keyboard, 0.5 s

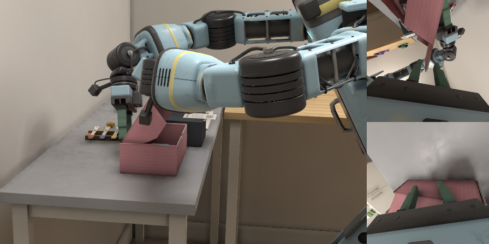R -139 411 1496, 6 90 -43, 11 42 90, 50. L -47 248 1381, -1 21 98, -85 -52 10, 30. Base. Camera 1250, 1 24 97, 100 -2 0

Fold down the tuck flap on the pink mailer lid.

L> x30
